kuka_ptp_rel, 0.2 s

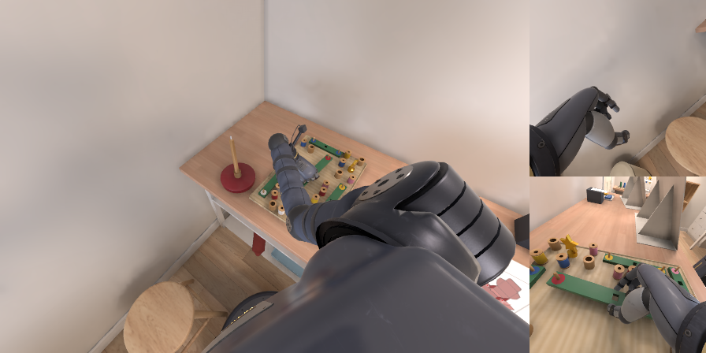R joints 21 5 30 69 -47 -109 150, 373 -522 40, 1 -44 -90, -100 -3 0, 15, tips 14 25 124, 17 65 125, 6 44 67, -9 40 59, -21 39 54. L joints 62 109 -110 135 -21 -27 102, 342 405 202, 26 0 -97, -97 0 -26, 26, tips 15 -18 124, 15 -75 126, 7 -44 74, -10 -40 66, -22 -39 60. Torso joints 825. Base. Head -40 54. Camera 107 -48 727, 45 -38 -81, -64 -77 0

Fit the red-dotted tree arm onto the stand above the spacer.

R: PTP_REL {A1 -5.38, A2 -2.89, A3 -4.47, A4 12.56, A5 -1.26, A6 -2.16, A7 -8.43}
R: GRIP(0.5)
R: SET_thumb({thumb_x -0.2, thumb_y -4.9, thumb_z 1.9})
R: SET_index({index_x -0.7, index_y 4.6, index_z 2.2})
R: SET_middle({middle_x 0.0, middle_y 0.0, middle_z -1.9})
R: SET_ring({ring_x 0.1, ring_y 0.4, ring_z -1.2})
L: PTP_REL {A1 -0.03, A2 -0.05, A3 0.04, A4 0.00, A5 0.06, A6 -0.05, A7 -0.04}
